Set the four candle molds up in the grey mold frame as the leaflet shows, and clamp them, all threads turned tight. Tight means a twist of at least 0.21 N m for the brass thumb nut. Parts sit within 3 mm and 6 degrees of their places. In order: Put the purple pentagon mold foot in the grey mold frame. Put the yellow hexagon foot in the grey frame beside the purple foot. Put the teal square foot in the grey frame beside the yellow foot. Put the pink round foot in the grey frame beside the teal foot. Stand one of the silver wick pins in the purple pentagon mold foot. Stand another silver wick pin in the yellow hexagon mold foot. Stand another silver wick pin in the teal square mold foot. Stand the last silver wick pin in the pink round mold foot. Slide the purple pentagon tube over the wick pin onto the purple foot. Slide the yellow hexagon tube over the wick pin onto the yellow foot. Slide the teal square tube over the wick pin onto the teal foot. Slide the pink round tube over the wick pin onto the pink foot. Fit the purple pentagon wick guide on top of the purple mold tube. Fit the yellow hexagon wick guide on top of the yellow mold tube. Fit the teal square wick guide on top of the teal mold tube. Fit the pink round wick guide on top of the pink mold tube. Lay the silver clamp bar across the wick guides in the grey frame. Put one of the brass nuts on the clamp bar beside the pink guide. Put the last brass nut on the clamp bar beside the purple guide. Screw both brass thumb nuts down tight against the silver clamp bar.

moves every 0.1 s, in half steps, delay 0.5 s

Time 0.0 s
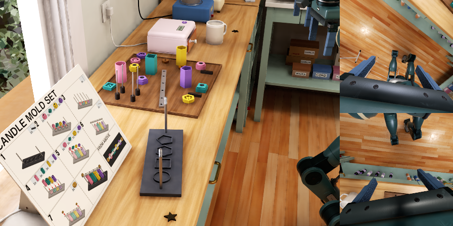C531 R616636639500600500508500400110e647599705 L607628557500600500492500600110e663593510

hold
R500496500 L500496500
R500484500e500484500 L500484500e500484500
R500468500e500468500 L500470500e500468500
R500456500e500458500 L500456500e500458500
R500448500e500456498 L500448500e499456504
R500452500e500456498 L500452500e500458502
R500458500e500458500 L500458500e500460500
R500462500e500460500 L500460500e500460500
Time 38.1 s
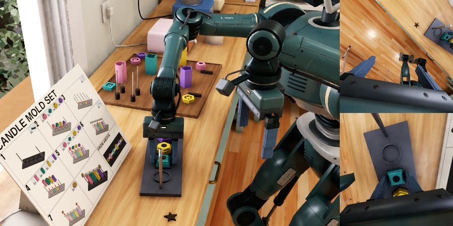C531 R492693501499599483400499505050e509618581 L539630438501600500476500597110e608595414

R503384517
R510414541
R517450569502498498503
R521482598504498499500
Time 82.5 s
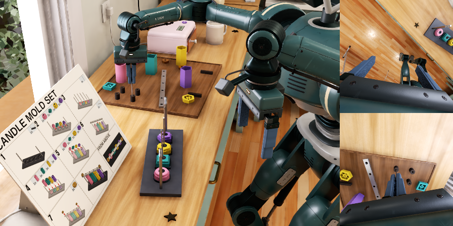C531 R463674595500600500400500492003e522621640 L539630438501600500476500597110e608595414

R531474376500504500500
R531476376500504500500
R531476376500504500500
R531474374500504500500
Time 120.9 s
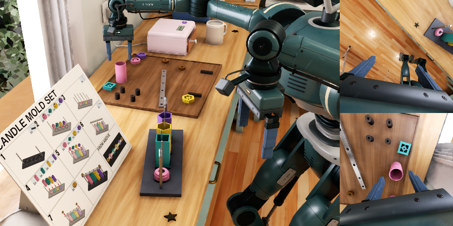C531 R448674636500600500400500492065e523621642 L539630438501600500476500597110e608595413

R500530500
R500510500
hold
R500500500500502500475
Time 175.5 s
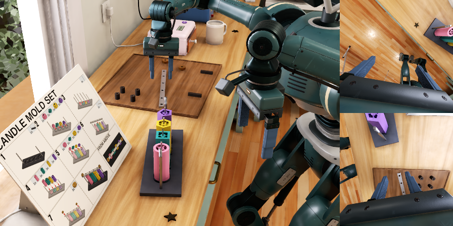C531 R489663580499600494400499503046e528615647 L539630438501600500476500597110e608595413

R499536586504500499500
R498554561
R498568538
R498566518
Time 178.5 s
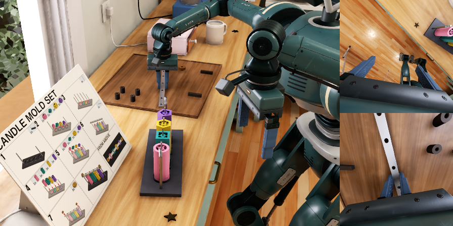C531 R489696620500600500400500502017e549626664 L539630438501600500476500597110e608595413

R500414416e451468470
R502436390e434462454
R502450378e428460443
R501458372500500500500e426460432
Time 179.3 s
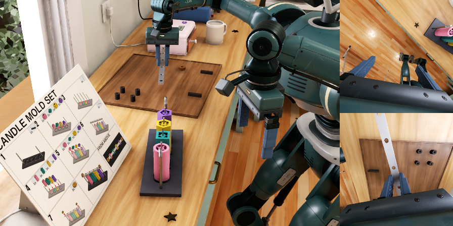C531 R490662597500600500400500502017e536617655 L539630438501600500476500597110e608595413

R501456372
R501456372
R503458372498500500500
R503458372
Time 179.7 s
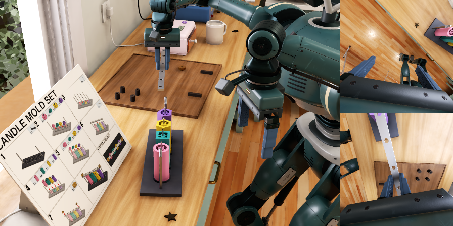C531 R490653569500600500400500503017e522608636 L539630438501600500476501597110e608595414

R501458372
R500466380e506474379
R501480394
R500514420
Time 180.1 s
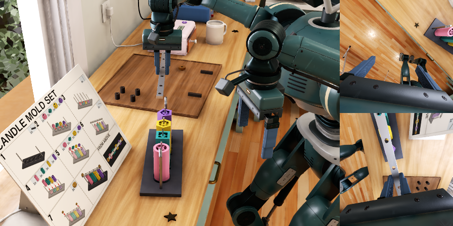C531 R491644541500600501400500504017e514600611 L539630438501600500476500597110e608595414

R498550449
R496576477
R497584493
R498576500
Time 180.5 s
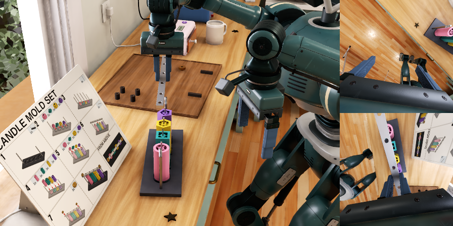C531 R491636515500600501400500504017e514596585 L539630438501600500476500597110e608595413

R500558500
R500532502500502500500
R500510502
hold
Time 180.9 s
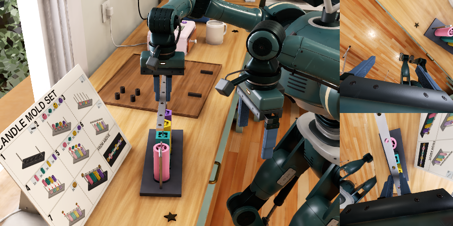C531 R491651508500600500400500504017e513602580 L539630438501600500476500597110e608595413

hold
hold
R502502502
R502506502498500500500
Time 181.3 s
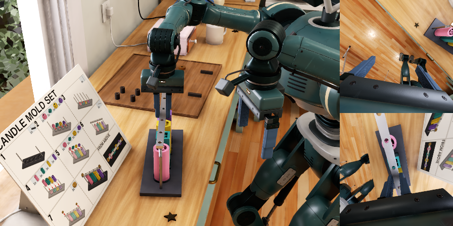C531 R491659508500600500400500505017e511606580 L539630438501600500476500597110e608595413

R500510502
R500512500
R500512502
R497508504
R500504498
R505502493
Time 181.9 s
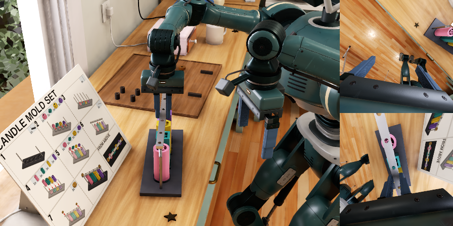C531 R491660508500600499400500505017e511607581 L539630438501600500476500597110e608595413

R507504497
R503502505
R496502501
R493502496
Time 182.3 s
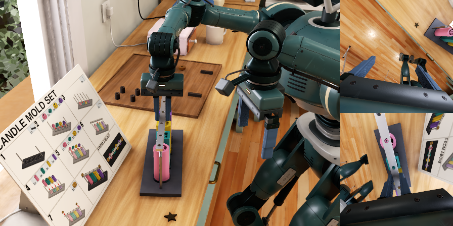C531 R491662509500600499400500505017e511608581 L539630438501600500476500597110e608595413

R496504497
R500504502
hold
hold
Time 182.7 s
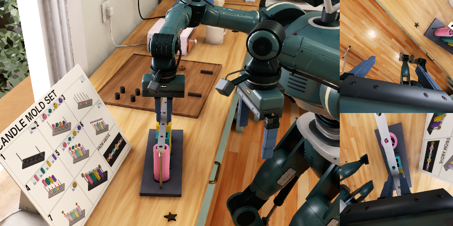C531 R491663508500600499400500504017e511608582 L539630438501600500476500597110e608595413

hold
R500508500
R502518500
R502522500
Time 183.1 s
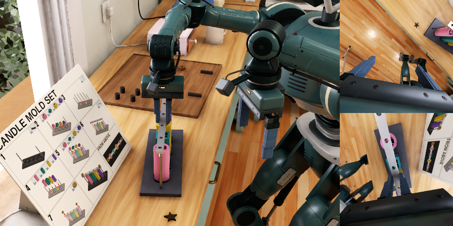C531 R491664508500600499400500504017e510608581 L539630438501600500476500597110e608595413

R500518502
R495510505
R495506507
R500502500
R507504493
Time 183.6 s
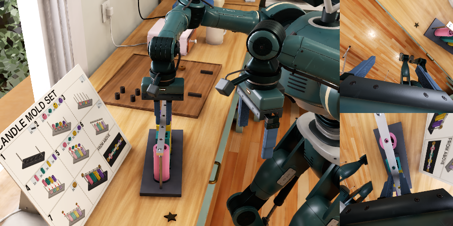C531 R492667508500600499400500505017e510610582 L539630438501600500476500597110e608595413

R509502498
R505500507
R498498502
R491500494
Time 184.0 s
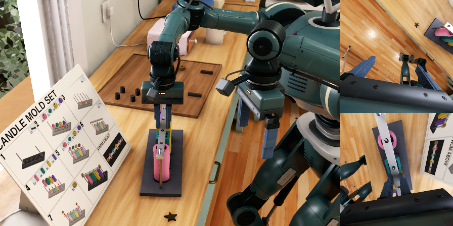C531 R491668509500600499400500504017e510611582 L539630438500600500476500597110e608595413

R493502496
R500506502
hold
R500504502500500502500
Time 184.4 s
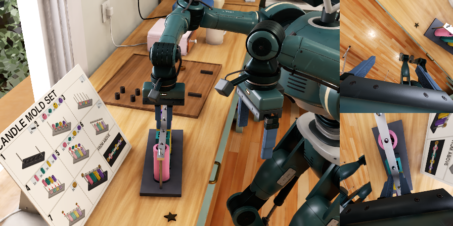C531 R492669509500600499400500504017e510611582 L539630438501600500476500597110e608595413

hold
hold
hold
R500504500500500500513
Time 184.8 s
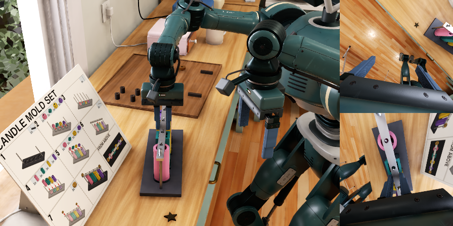C531 R491669508500600499400500504017e510611582 L539630438501600500476500597110e608595413

hold
R500502500
hold
hold
hold
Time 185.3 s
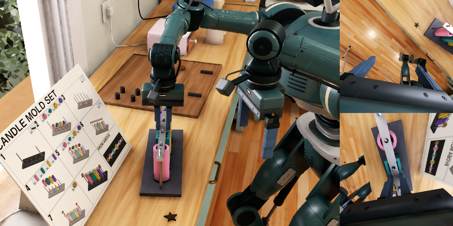C531 R491669509500600500400500504020e510611582 L539630438501600500476500597110e608595413

R500470500
R501440504
R502424519
R505428538500500500503
R508456571498498500500e502472574
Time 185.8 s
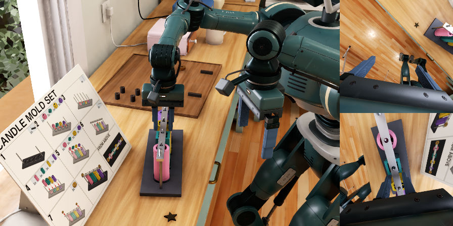C531 R491670509500600499400500504030e510611582 L539630438501600500476500597110e608595413

R511488600496498499500
R511512618496498499500
R513522627496496499504
R515526631496496499500
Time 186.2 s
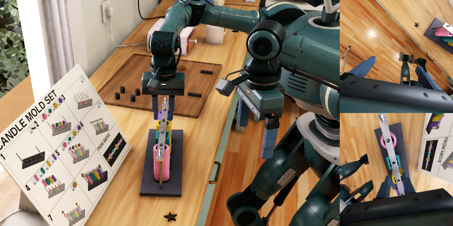C531 R492655513499600499400499505033e511605586 L539630438501600500476500597110e608595413

R515526631
R515526631498498498500e553526625
R514526633496496497504e566530621
R515526631496496499500e577536615
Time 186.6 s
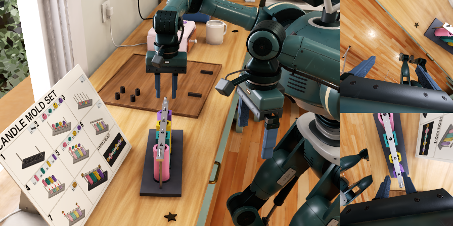C531 R494655533499600496400499503037e512605612 L539630438501600500476500597110e608595413

R515526631498496500500e584540602
R515526631498496500500e594538592
R515526631496498499504
R515526631496498499500
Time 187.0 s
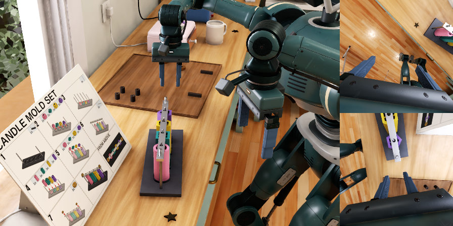C531 R497660561500600493400500501041e523611640 L539630438501600500476500597110e608595413

R515526631498496498500
R515526631498496498500
R513524631498498500504
R513524631498498500500
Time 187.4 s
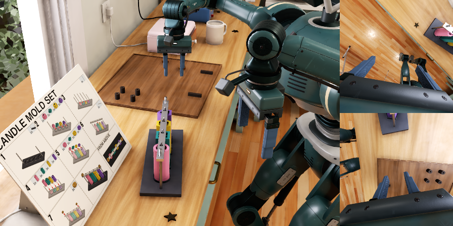C531 R500666590500599490400499498045e544620660 L539630438501600500476500597110e608595413

R515524629496496499504
R514524625496496499500e564520509
R513524619496496501500e546520503
R510532602e530512502
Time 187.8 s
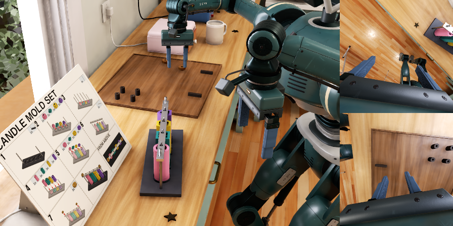C531 R503672622501599487400500496049e565628670 L539630438501600500476500597110e608595413

R508542581e520506500
R504548550
R499546524500500500500
R500530510
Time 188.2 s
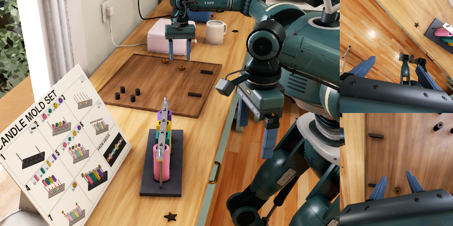C531 R506676646501599483400500493053e579632672 L539630438501600500476500597110e608595414

R500508502
hold
hold
hold
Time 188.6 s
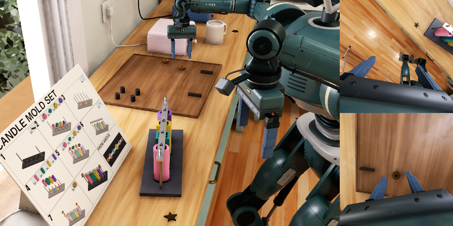C531 R508687661501598482400500492053e582633672 L539630438501600500476500597110e608595413

R504518501500500500494
R505534503502498500489
R504536503
R500530500500500500500
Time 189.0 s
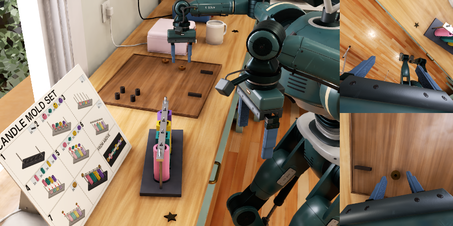C531 R508688662501598482400500492053e582632672 L539630438501600500476500597110e608595413

R500518500
hold
hold
R500500500500500500475
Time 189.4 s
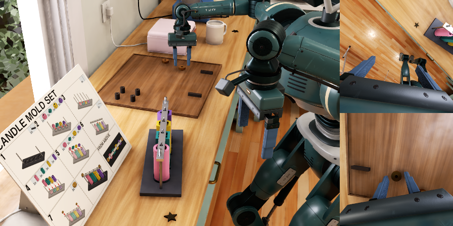C531 R509694662501599483400500492042e583632672 L539630438501600500476500597110e608595413

hold
hold
hold
hold
hold
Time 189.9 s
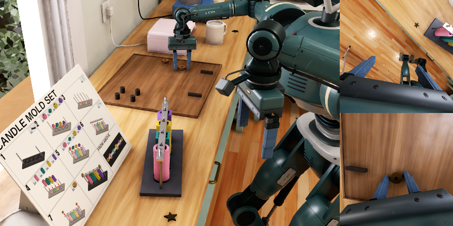C531 R509695662501599483400500492042e582632672 L539630438501600500476500597110e608595413

hold
hold
R500472492
R498446481
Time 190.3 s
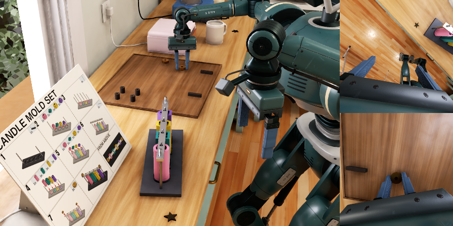C531 R509695662502599483400500492028e582632672 L539630438501600500476500597110e608595413

R495438452e496506499
R492442419500502500500
R489454394
R487466379498502498500
R486470375498502500500
R486470375498502500500
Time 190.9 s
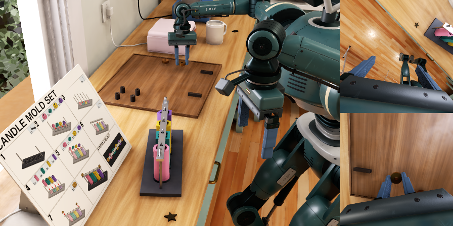C531 R508687657501599483400500492028e582632672 L539630438501600500476500597110e608595413

R488470375500504500500
R486470375
R486470375498502500500
R486470375498502500500
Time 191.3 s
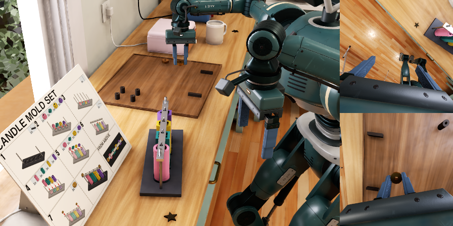C531 R505678632501599483400500494028e573630672 L539630438501600500476500597110e608595413

R486468375e408462451
R486468377498504502500e409454437
R486468377
R488470375500502500500
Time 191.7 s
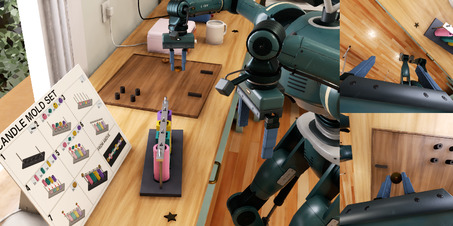C531 R502671601501599483400501496028e555625667 L539630438501600500476500597110e608595413

R486470375500502500500
R486470375
R488470375498502502500
R488468377498504502500e452466393
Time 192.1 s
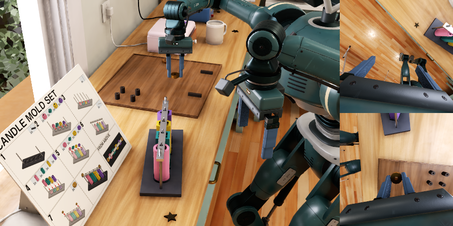C531 R500665578500599483400500498028e535616653 L539630438501600500476500597110e608595414

R486468375e462464386
R484468374498502500500
R486470375498502500500
R486470377498504502500
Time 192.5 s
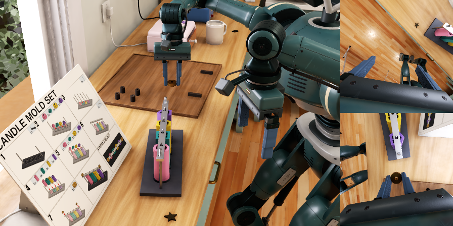C531 R497658550500599483400500499028e519609631 L539630438501600500476500597110e608595413

R486470377
R484470376500502502500
R484470376500502500500
R485472381
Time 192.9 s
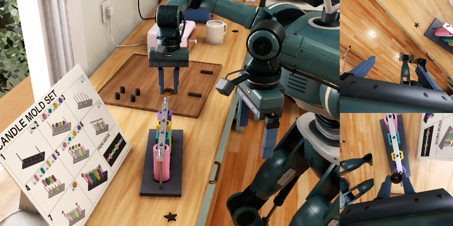C531 R494652523501599483400501501028e512603605 L539630438501600500476500597110e608595414

R487486393498502502500
R487504412
R489536441500502502500
R491560465
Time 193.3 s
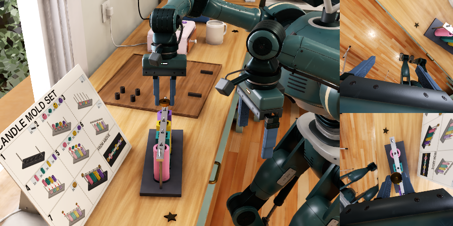C531 R492645496500599483400501503028e514601576 L539630438501600500476501597110e608595414

R493564486
R496552497
R498530502
hold
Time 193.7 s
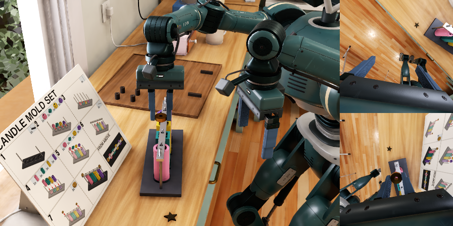C531 R490646477500599483400501505028e524605552 L539630438501600500476500597110e608595413

hold
hold
hold
hold
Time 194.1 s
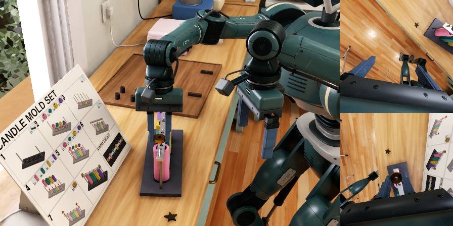C531 R489657475499598483400500505028e523610551 L539630438501600500476500597110e608595413

R502506500
R506512501
R504518503
R500518502
R497514504
R497510504
R502506498
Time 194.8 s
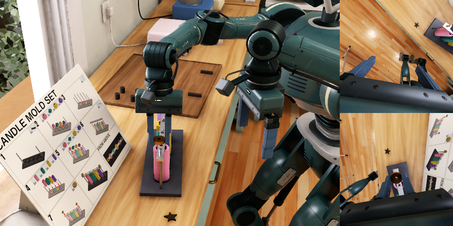C531 R490659475499598483400500505028e522611552 L539630438501600500476500597110e608595413

R505504493
R507504497
R501504504
R498502502
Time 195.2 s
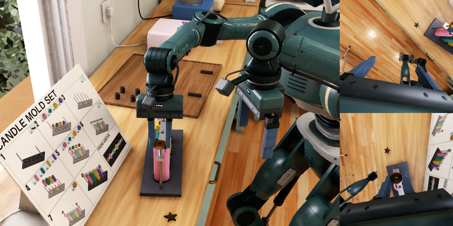C531 R490662475499598483400500505028e521612553 L539630438501600500476500597110e608595413

R495502497
R496504497
R500506500
hold
